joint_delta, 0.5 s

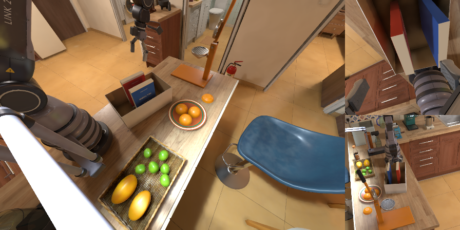R joints 8 34 96 3 70 6, 391 -42 275, -34 10 -94, -26 -97 -1, 92. Camera 40 -461 555, 48 31 -82, 55 -84 0

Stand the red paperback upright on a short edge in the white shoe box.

done
